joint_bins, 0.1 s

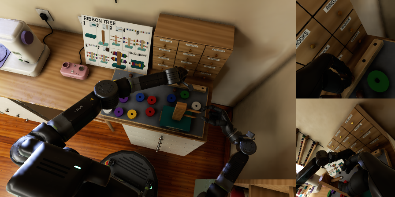R joints 22 33 2 77 115 -76 15, 488 -248 214, -23 97 -1, 97 22 -7, 28, tips 15 25 125, 24 69 126, 7 69 126, -10 40 66, -21 39 59. L joints 76 -9 -87 34 51 -52 45, 659 -69 86, 0 1 -100, -99 16 0, 1, tips 15 -38 124, 25 -54 126, 6 -53 125, -10 -40 64, -21 -39 58. Torso joints 318. Base. Camera 121 -146 1059, 34 18 -92, 46 -89 0

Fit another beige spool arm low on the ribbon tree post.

128 128 128 128 128 128 128 74 128 128 128 128 128 128 128 128 128 128 128 128 128 128 128 130 130 129 133 128 124 129 0 128 128 128 128 128 128 128 128 128 128 128 127 128 128 128 128 128 128 128
